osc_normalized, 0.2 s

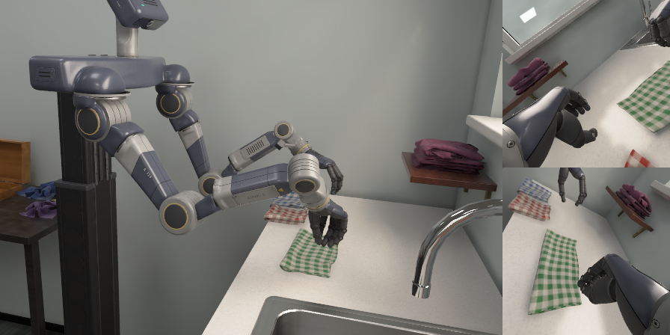R 619 -122 996, -3 9 -100, 50 86 7, 0, tips 15 46 122, 24 50 125, 4 49 125, -13 51 122, -27 53 109. L 601 199 1024, 27 -18 -95, -91 27 -31, 38, tips 15 -20 124, 21 -73 125, 4 -73 125, -13 -74 121, -28 -76 109. Base. Camera 688 -1157 1442, -23 94 -25, 97 25 5

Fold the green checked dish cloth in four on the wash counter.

[-0.049, 0.026, -0.028, -0.028, -0.020, 0.196, 1.00, -0.016, -0.106, 0.044, 0.008, 0.060, 0.024, -0.005, 0.033, 0.013, 0.000, 0.000, 0.000, 0.000, 0.000, 0.000, -0.089, 0.097, 0.021, 0.013, -0.052, -0.006, 0.20, 0.000, 0.000, 0.000, 0.000, 0.000, 0.000, 0.000, 0.000, 0.000, 0.000, 0.000, 0.000, 0.000, 0.000, 0.000, 0.000, 0.000, 0.000]
